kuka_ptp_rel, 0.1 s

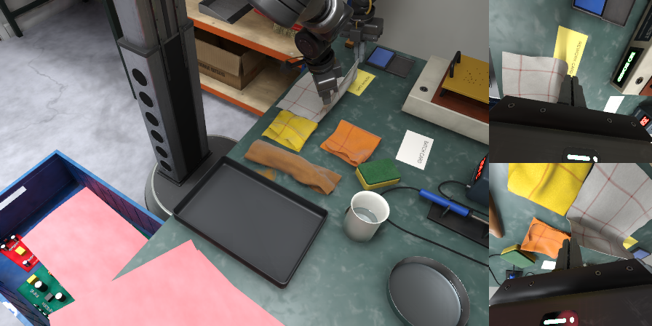R joints 64 -7 -123 76 -38 -28 -52, 420 78 109, 20 24 -95, -66 75 5, 2. L joints 61 41 -117 98 -41 -38 49, 419 312 104, 20 6 -98, 98 -1 20, 2. Torso joints 945. Base. Camera 637 -634 741, -35 51 -79, 83 56 0

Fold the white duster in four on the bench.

R: PTP_REL {A1 -0.20, A2 0.06, A3 0.15, A4 -0.25, A5 0.01, A6 0.09, A7 -7.63}
R: GRIP(0.0)
L: PTP_REL {A1 -0.09, A2 -0.06, A3 -0.02, A4 -0.15, A5 0.14, A6 0.01, A7 -0.10}
L: GRIP(0.0)
SET_torso({t1 0.9})
